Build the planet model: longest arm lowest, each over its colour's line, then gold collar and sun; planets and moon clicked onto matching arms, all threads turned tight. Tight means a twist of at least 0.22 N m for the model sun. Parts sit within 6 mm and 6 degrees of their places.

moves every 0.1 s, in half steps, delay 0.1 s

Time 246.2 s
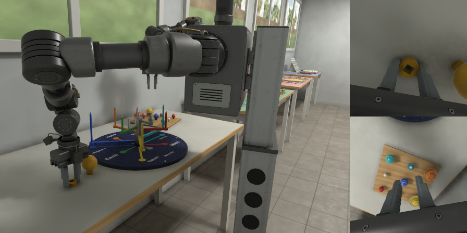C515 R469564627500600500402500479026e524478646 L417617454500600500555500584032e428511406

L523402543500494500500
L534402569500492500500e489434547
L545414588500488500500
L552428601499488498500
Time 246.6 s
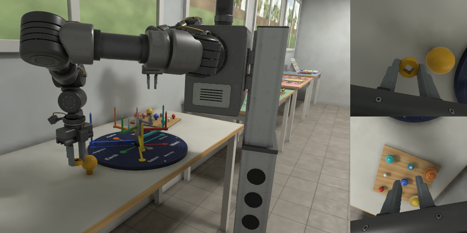C515 R469564627500600500402500479026e524478646 L421599462500600501551500586032e427500409

L555434605499486498500
L555438605499486498500
L555438605500486500500e499452609
L557438607500486500500e506448609
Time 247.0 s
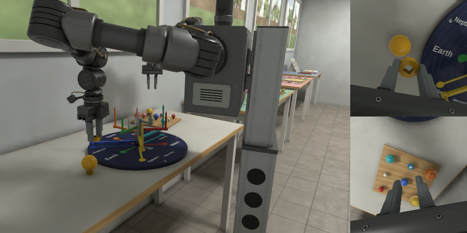C515 R469564627500600500402500479026e524478646 L432586482500600500543500590032e424491428

L557440607500486500500
L558442609502484499500e527442611
L558448609502484499500e537442614
L559464610500486500500e538462615
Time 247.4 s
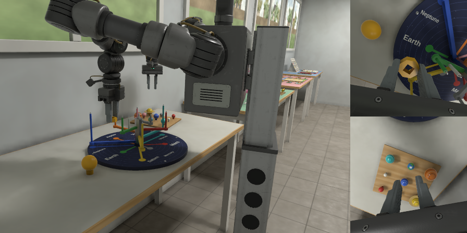C515 R469564627500600500402500479026e524478646 L443574504500600500534500594032e427481450

L561482614500486500500e538488615
L555498605500486500500e538504608
L548506596502486499500e537510594
L539510575502490499500
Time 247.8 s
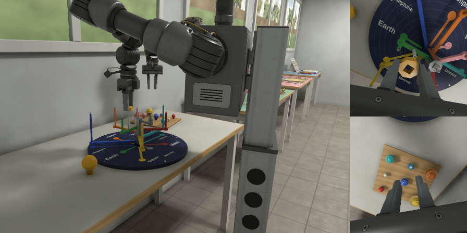C515 R469564627500600500402500479026e524478646 L455569526500600499524501597032e435476473

L533512560503492500500
L521512539
L513510525500496500500
hold
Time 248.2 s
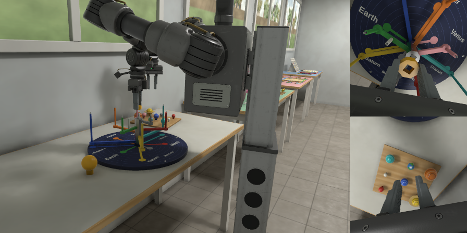C515 R469564627500600500402500479026e524478646 L461571538500600500519500598032e440479485

L502502503
hold
hold
L500514500
L500530500
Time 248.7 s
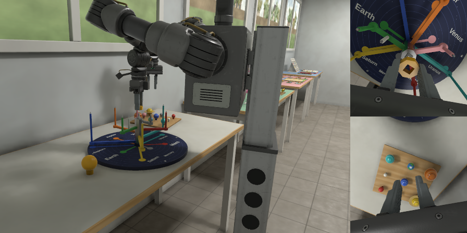C515 R469564627500600500402500479026e524478646 L462572540500600500517500598032e441479487

L502542499
L502542499
L502538499
L500528500
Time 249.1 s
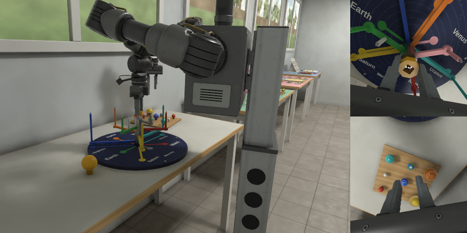C515 R469564627500600500402500479026e524478646 L462579540500600500517500598032e440485489

L500514500
hold
hold
L502500499500500500512
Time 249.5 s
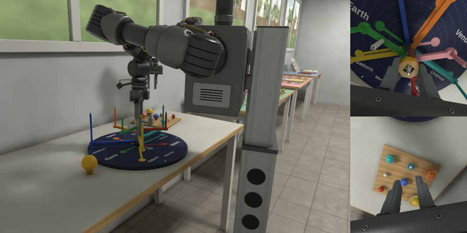C515 R469564627500600500402500479026e524478646 L462583540500600500517500598032e440487489

hold
hold
hold
L499496498
L497476495
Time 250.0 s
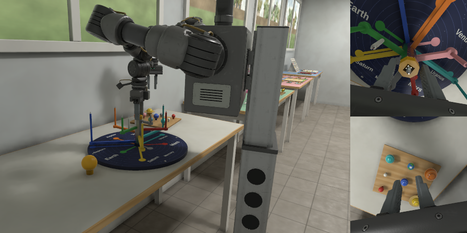C515 R469564627500600500402500479026e524478646 L462583540500600500517500598044e440487489

L492454486500498500500
L477442457500490500500
L459446426500482500527e468454417
L444460397500478500500
